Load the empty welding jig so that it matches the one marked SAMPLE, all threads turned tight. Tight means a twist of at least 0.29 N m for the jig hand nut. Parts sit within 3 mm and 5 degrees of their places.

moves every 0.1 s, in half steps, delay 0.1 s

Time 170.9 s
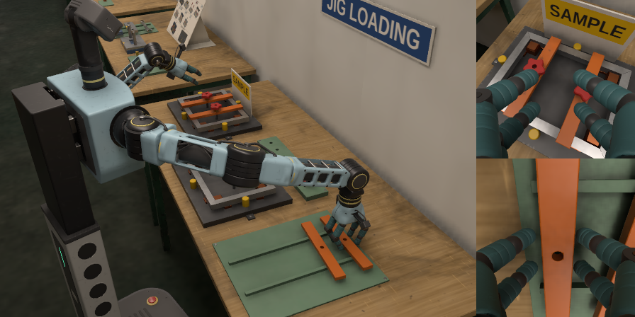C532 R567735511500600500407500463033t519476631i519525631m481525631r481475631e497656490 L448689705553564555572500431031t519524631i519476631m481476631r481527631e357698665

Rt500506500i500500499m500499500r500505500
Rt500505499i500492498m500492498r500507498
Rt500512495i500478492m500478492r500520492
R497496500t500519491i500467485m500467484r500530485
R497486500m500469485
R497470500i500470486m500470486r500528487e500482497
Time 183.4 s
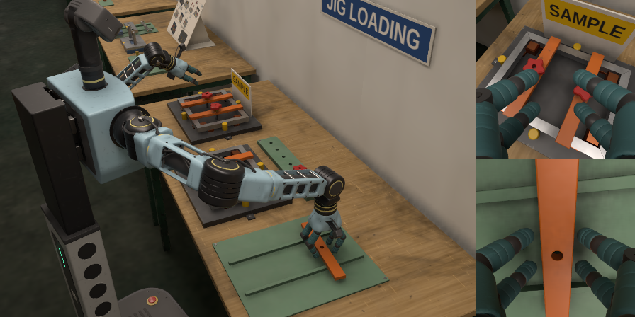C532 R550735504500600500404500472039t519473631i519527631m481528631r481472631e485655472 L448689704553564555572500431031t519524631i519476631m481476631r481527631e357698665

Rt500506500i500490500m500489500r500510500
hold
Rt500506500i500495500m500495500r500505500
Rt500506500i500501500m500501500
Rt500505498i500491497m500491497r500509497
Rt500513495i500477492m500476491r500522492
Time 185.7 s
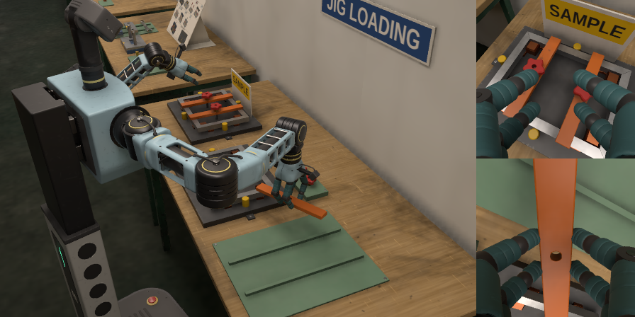C532 R527712532501600499438500422024t519480630i519520631m481520631r481480631e483653470 L449689704553565555572500431031t519524631i519476631m481476631r481527631e357698665

R396494619501424502500
R398494618501424502500
R398496618501424502500
R399496617501426502500
R403498615501428502500e550486610
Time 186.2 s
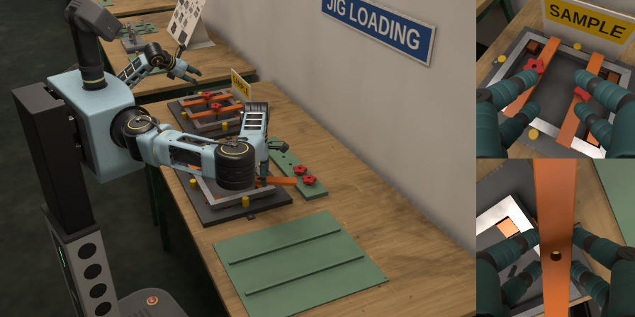C532 R506712558501600499491499400024t519480630i519520631m481520631r481480631e494650483 L448689704553565555572500431031t519524631i519476631m481476631r481527631e357698665

R412508600501436502500e540492610
R430520577501450502500e527496589
R453530548501468502500e516506563
R475530523504484502500e506510535
R490522507
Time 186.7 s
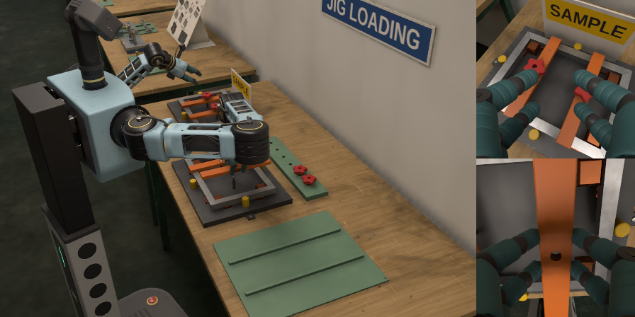C532 R489716579500600499534499406024t519480630i519520631m481520631r481480631e502649505 L448689705553565555572500431031t519524631i519476631m481476631r481527631e357698665

R496512501503498500500
hold
R497496500
hold
hold
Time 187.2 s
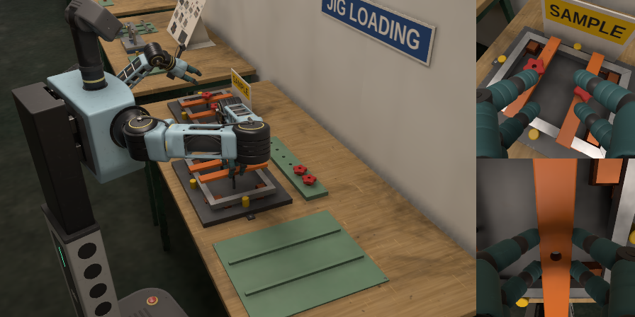C532 R488719580500600500536500407024t519480630i519520631m481520631r481480631e502650506 L448689705553564555572500431031t519524631i519476631m481476631r481527631e357698665

R498496497
R498498497
R498502497
R498506497
R498508497
R498508497
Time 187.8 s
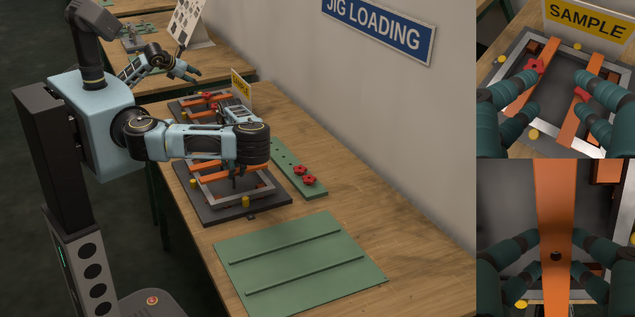C532 R488720580500600500536500407024t519480630i519520631m481520631r481480631e502651506 L448689705553565555572500431031t519524631i519476631m481476631r481527631e357698665

R498508497
R499508498
R497508500
R497508500
R497508500
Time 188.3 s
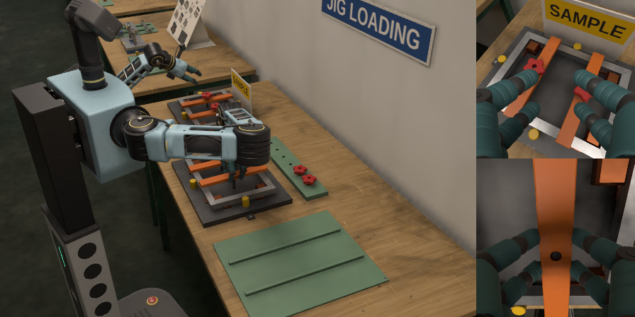C532 R488723580500600500536500407024t519480630i519520631m481520631r481480631e502652506 L448689705553564555572500431031t519524631i519476631m481476631r481527631e357698665

R499508498
R498508497
R498510497
R499508498
R497506500
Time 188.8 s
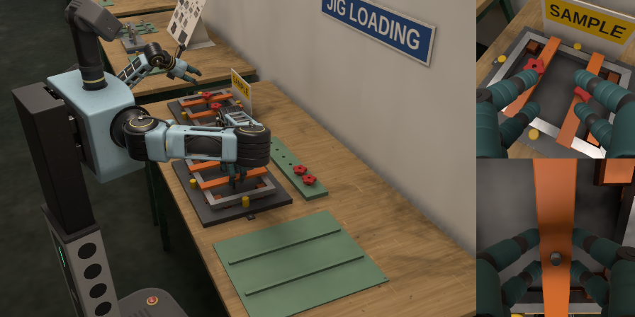C532 R488726579500600500536500407024t519480630i519520631m481520631r481480631e502653506 L448689705553564555572500431031t519524631i519476631m481476631r481527631e357698665

R497502500
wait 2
R499500498t500514495i500475489m500474489r500525489
Rt500505498i500491497m500491497r500509497
Rt500499500i500501500m500501500r500499500
Rt500497500i500503500m500503500r500497500
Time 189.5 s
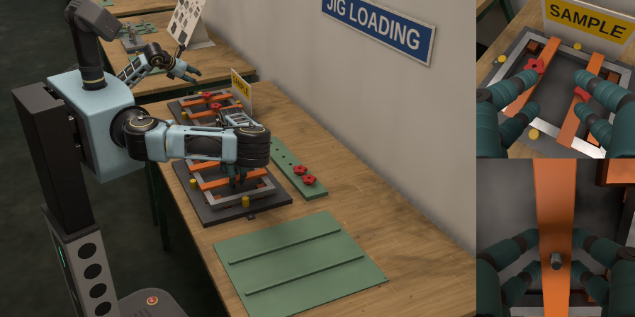C532 R488727580500600500536500407025t519479630i519521631m481521631r481480631e502654507 L448689705553564555572500431031t519524631i519476631m481476631r481527631e357698665

Rt500495500i500505500m500505500r500495500
Rt500493500i500506500m500507500r500493500
Rt500495501m500505500
Rr500497500
Ri500501500
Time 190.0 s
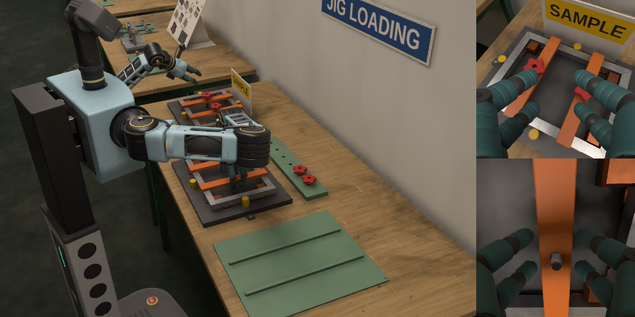C532 R488727580500600500536500407040t519472631i519528631m481528631r481472631e502654507 L448689705553564555572500431031t519524631i519476631m481476631r481527631e357698665

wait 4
R499500498
hold
hold
R498486497t500495500i500505500m500505500r500495500
R500470497
R502446499
R507430500
R527430507500504500500
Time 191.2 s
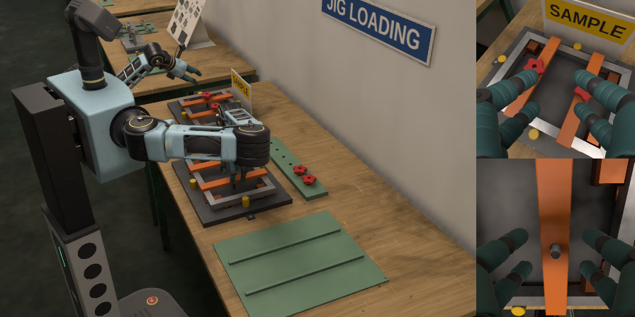C532 R488721580500600500536500407049t519467631i519532631m481533631r481468631e502652506 L448689705553564555572500431031t519524631i519476631m481476631r481527631e357698665

R554442517500508500500
R591466531500514500500e503484525
R617488539500518500500e505488538
R632500543500522500500e506496550
R638504544499522498500
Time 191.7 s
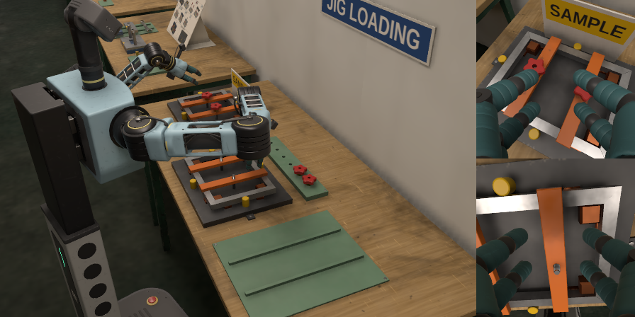C532 R505712585499600500528500404050t519467631i519533631m481533631r481467631e502648508 L448689705553564555572500431031t519524631i519476631m481476631r481527631e357698665

R639506543500522497500
R638508544500522497500
R631512541502522496500
R616518537502520496500
R586534527501514494500
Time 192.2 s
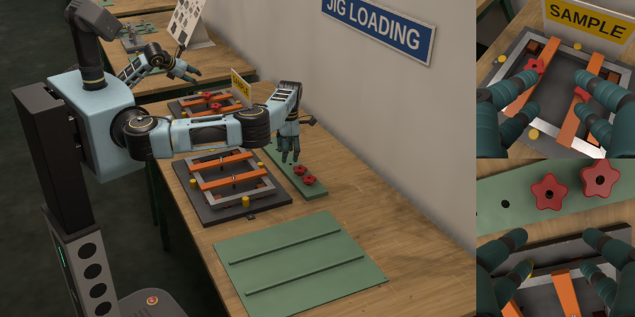C532 R536714595498600500511500401050t519467631i519533631m481533631r481467631e503650524 L448689705553564555572500431031t519524631i519476631m481476631r481527631e357698665

R553546516501508494500
R526546506
R510538500
R502522499
hold
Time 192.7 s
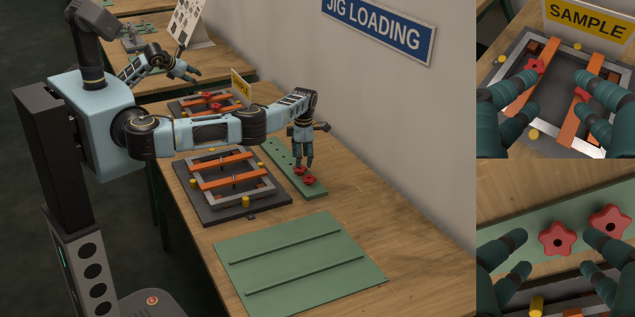C532 R545723598500600500506500400050t519467631i519533631m481533631r481467631e501655536 L448689705553564555572500431031t519524631i519476631m481476631r481527631e357698665

hold
hold
R499508496500502500500
R499516496
R498524494
R498526497
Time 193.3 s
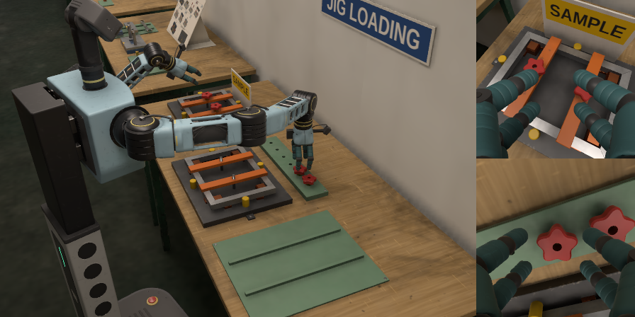C532 R546725598500600500506500400050t519467631i519533631m481533631r481467631e501657536 L448689705553564555572500431031t519524631i519476631m481476631r481527631e357698665

R498526497
R498524497
R498518497
R498512497
R499506498
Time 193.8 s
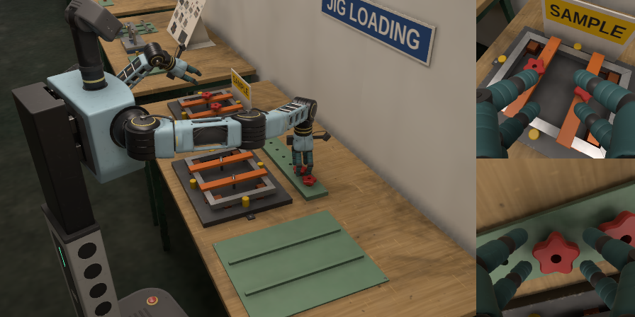C532 R546730597500600500505500400050t519467631i519533631m481533631r481467631e501659537 L448689705553564555572500431031t519524631i519476631m481476631r481527631e357698665

hold
hold
hold
Rt500512500i500488500m500488500r500512500
hold
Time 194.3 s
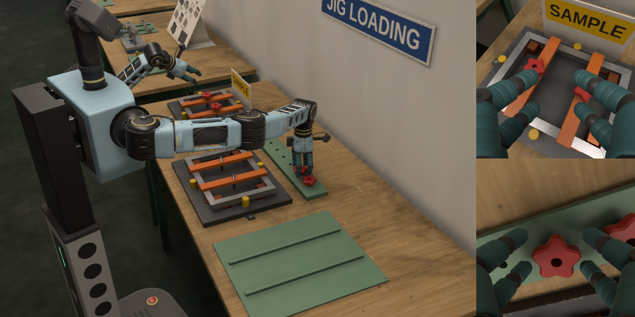C532 R546731598500600500505500400049t519467631i519532631m481533631r481468631e501660537 L448689705553564555572500431031t519524631i519476631m481476631r481527631e357698665

Rt500513500i500488500m500488500r500512500
Rt500506500i500491500m500491500r500509500
Rt500503498i500495498m500493498r500506498
Rt500507496i500489495m500484494r500515494
Rt500512494i500482491m500475489r500524489
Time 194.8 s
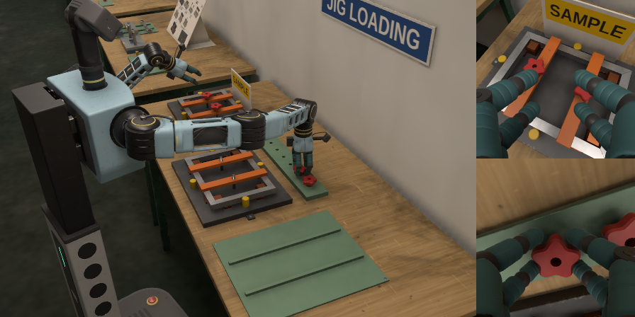C532 R546731598500600500505500400019t519482630i519517630m481523632r481477632e501660537 L448689705553564555572500431031t519524631i519476631m481476631r481527631e357698665

Rt500511495i500483492m500474489r500526489
Rm500475489
R496498498t500503499i500493497
R496492498i500495498
R498482497
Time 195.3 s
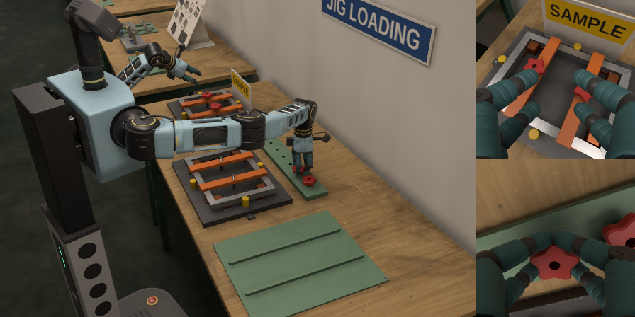C532 R546731598500600500505500400000t519491626i519507626m481521631r481478631e501660537 L448689705553564555572500431031t519524631i519476631m481476631r481527631e357698665

R498462497t500498501i500502501m500484494r500518494
R498436497
R494414499500496500500t500498501r500518493
R487404499500492500500t500501500i500497499m500482493r500519493
R464412504500474500500t500503499i500494497m500480492r500521492
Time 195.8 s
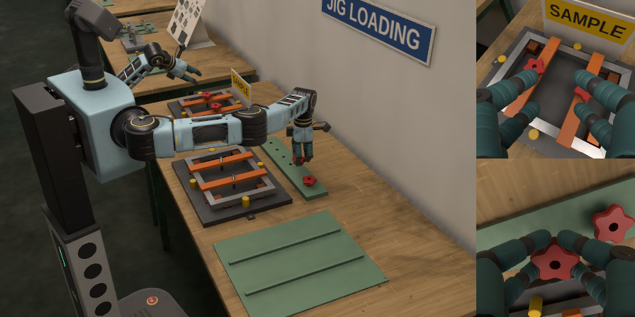C532 R545720598500600500507500400004t519489628i519509627m481521631r481478631e502655535 L448689705553564555572500431031t519524631i519476631m481476631r481527631e357698665

R433434509500452500500t500504498i500492496m500477490r500524490
R399460514498428501500t500504498i500491496m500476490r500525490
R374480517500408503500
R359494520500398503500i500493497e502488482
R353498522500392503500
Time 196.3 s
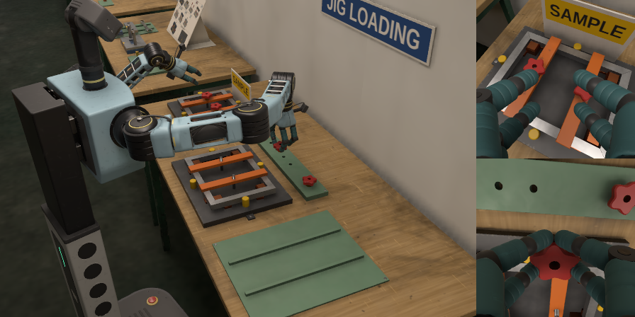C532 R527709601501600500551500414000t519490627i519507626m481521631r481478631e503649528 L448689705553564555572500431031t519524631i519476631m481476631r481527631e357698665

R350500522498390501500
R350500522500390503500
R350500522500392503500
R355502521500394503500
R370512518500406503500
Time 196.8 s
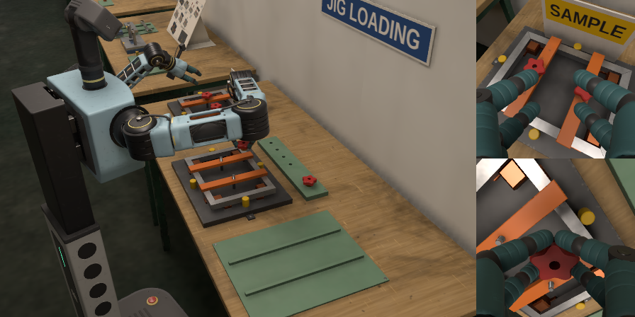C532 R495708606501600500598499479000t519490627i519507626m481521631r481478631e503647529 L448689705553564555572500431031t519524631i519476631m481476631r481527631e357698665

R396524513500424503500
R430532509500450503500
R464532504500472503500
R484524499r500525489
R496514498t500498501i500501500m500484494r500518493
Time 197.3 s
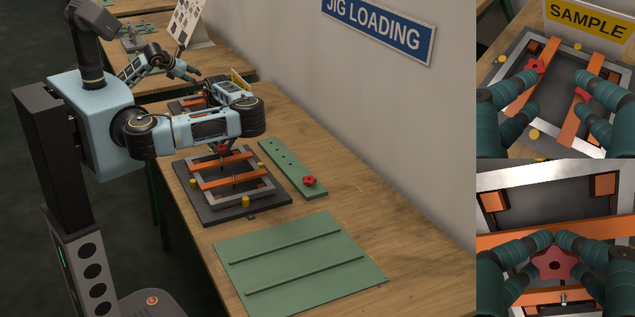C532 R477714609500600499597500524000t519490627i519507626m481521631r481478631e501649537 L448689705553565555572500431031t519524631i519476631m481476631r481527631e357698665

hold
hold
Ri500498499r500518494
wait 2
R499502498
R497506500
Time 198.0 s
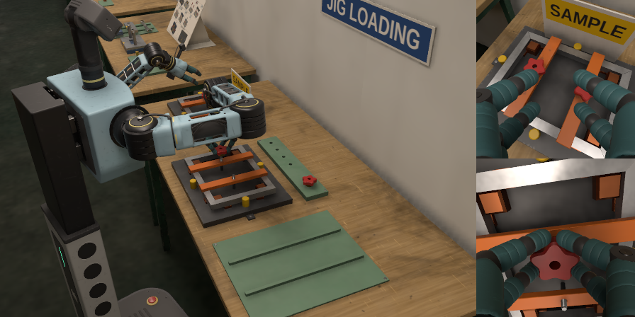C532 R477715609500600500597500525004t519489628i519509626m481521631r481477631e501650537 L448689705553564555572500431031t519524631i519476631m481476631r481527631e357698665

R497510500
R497510500
R499510498
R498510497
R498512497e500498500
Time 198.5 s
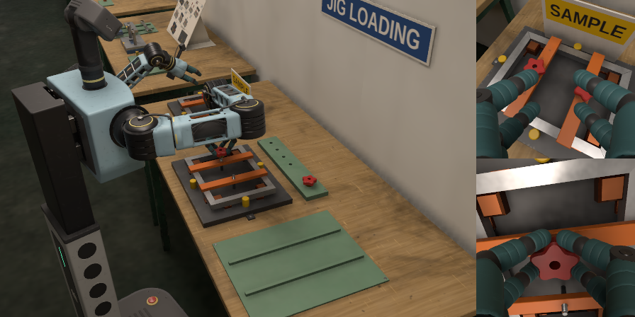C532 R477717610500600500597500525004t519489628i519509626m481521631r481477631e501651538 L448689705553564555572500431031t519524631i519476631m481476631r481527631e357698665

R499512498
R500510497
R500506497
hold
hold
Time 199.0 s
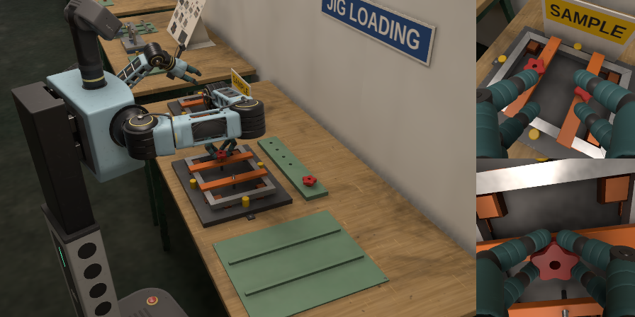C532 R477720610500600500597500525004t519489628i519509626m481521631r481477631e501652538 L448689705553565555572500431031t519524631i519476631m481476631r481527631e357697665

R503500498502548499500
R507500500502598499500
R510500497500632500500
R509500496500632500500t500502499i500496499m500481493r500520493
R506500498500594500500t500504498i500493497m500479491r500523491
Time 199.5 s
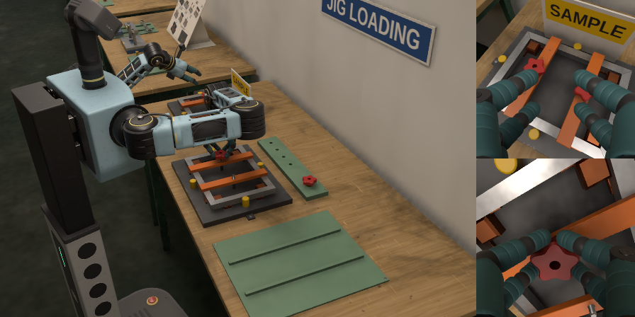C532 R478720610500600500598500479004t519488628i519509626m481521631r481477631e501652538 L448689705553564555572500431031t519524631i519476631m481476631r481527631e357697665

R503500498t500505498i500491496m500476490r500525490
hold
hold
hold
Rt500491500i500504499m500506500r500493500
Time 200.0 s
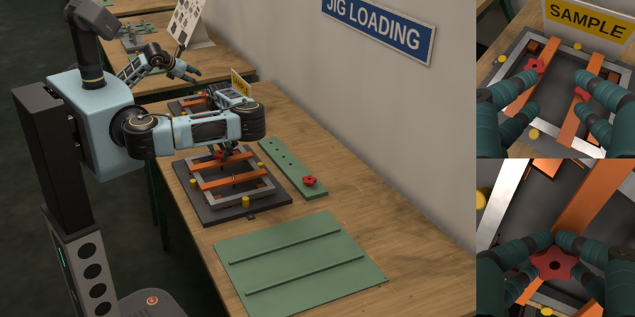C532 R479720609500600500581500441000t519491627i519507626m481521630r481478631e501653537 L448689705553564555572500431031t519524631i519476631m481476631r481527631e357697665

Rt500492499
Ri500504499
Rt500490501i500505500m500506500r500493500
Rt500491503i500509503m500504500r500498500
Rt500492504i500509503m500502500r500501500
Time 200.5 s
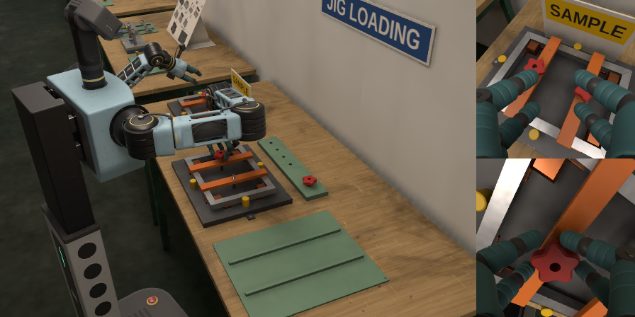C532 R479720610500600500581500442017t519479627i519513625m481528630r481470631e501653537 L448689705553565555572500431031t519524631i519476631m481476631r481527631e357697665

Rt500496503i500510502
Rt500497502i500509502
Ri500506502
Rm500499501
Ri500503502
hold
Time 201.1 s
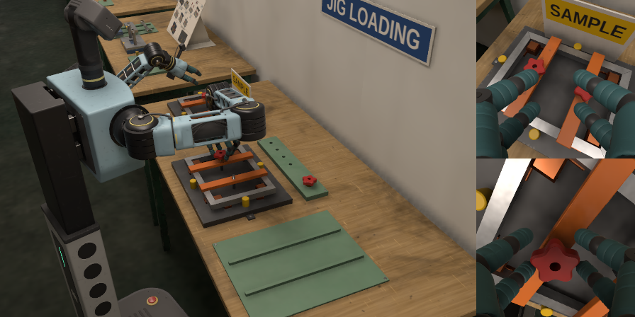C532 R479720609500600500581500442038t519472631i519526630m481529631r481471631e501652537 L448689705553564555572500431031t519524631i519476631m481476631r481527631e357697665

Ri500502501
R502500499
R516500501
R527500507
R529498526
R520498542r500504500
R493500527r500507500
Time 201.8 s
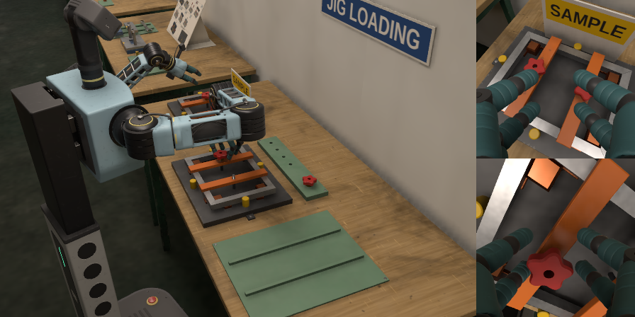C532 R482720611499600500581500442040t519472631i519528631m481528631r481468631e501653538 L448689705553564555572500431031t519524631i519476631m481476631r481527631e357697665

R464500494r500507500
R441498449r500502500
R434498419r500499500e516490454
R446498411m500496499r500498500
R469500423m500497499r500498500
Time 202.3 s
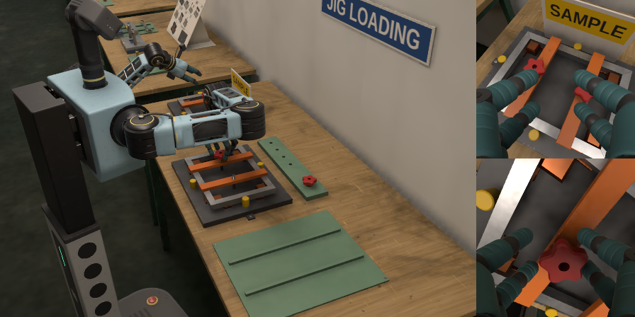C532 R475720609500600500581500442040t519472631i519528631m481532632r481474631e501652537 L448689705553565555572500431031t519524631i519476631m481476631r481527631e357697665

R504500460
R534500500i500498500
R557500545
R564500575
R555500583t500506500
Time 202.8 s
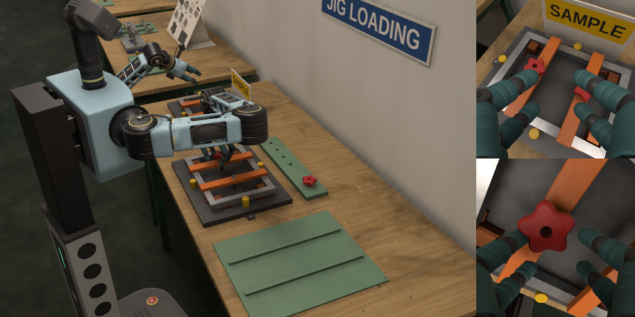C532 R476720602499600500582500442045t519467631i519529631m481529631r481472631e502652532 L448689704553564555572500431031t519524631i519476631m481476631r481527631e357697665

R530500572t500509499
R496500535t500502500r500504499
R464498494t500499500r500502500
R441498449t500497500
R435498421t500498500
